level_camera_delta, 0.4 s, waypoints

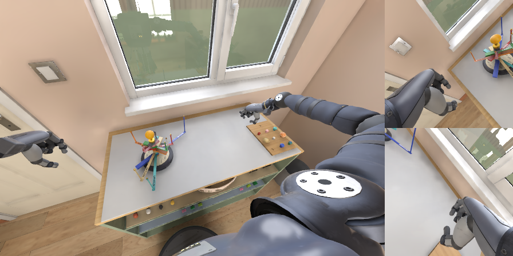R 327 521 566, -2 100 2, -69 -3 72, 17, tips 17 24 107, 17 69 108, 7 44 74, -10 40 66, -21 39 59. L -423 354 216, 0 100 2, 11 2 -99, 20, tips 15 -22 125, 15 -72 126, 6 -43 74, -10 -40 66, -21 -39 60. Base. Head -26 46. Camera 624, 0 72 70, 100 0 0

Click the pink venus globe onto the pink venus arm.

R642552488499508500499t500500500i500500500m500499499r500500500l500500500 L500500500500500500501t500501500i500500500m500500500r500500500l500500500 E499500
